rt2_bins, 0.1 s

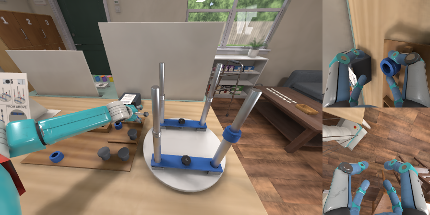R 296 -400 1236, 0 0 -100, 1 -100 0, 47, tips 0 -30 123, 29 0 123, 0 30 123, -30 0 123. L 478 425 832, 69 32 -65, -11 -84 -54, 66, tips 0 40 123, 39 0 123, 0 -39 123, -39 0 123. Base. Head 32 36. Camera 150 46 1223, 69 43 -59, 53 -85 0

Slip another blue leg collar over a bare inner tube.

0 128 128 128 128 128 128 161 128 128 128 128 128 128 128 128 128 128 128 128 127 128 127 128 128 128 122 128 128 128 128 128 128 128 128 128 128 128 128 128 128 128 128 128
